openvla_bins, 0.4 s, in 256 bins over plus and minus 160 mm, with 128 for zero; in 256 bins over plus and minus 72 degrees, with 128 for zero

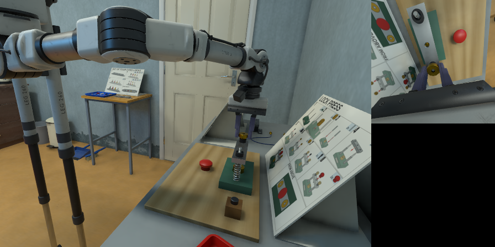R 186 34 637, -4 95 30, -93 -14 34, 28. Base. Camera 352, 4 -95 -29

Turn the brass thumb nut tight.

129 128 128 124 212 154 50 128 128 128
